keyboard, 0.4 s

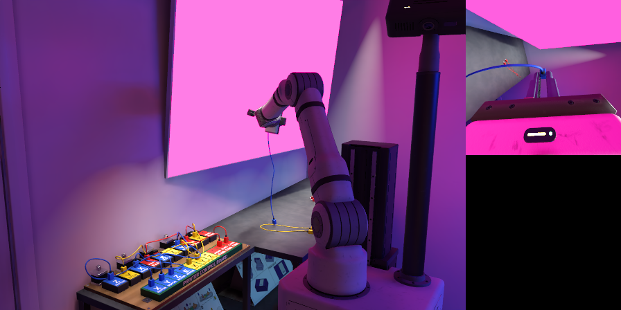R 198 176 1790, 33 18 93, 20 -97 12, 11. Base. Camera 654, 0 18 98, 100 0 0

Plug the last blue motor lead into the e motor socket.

> x11 B 74 -1 -0.5
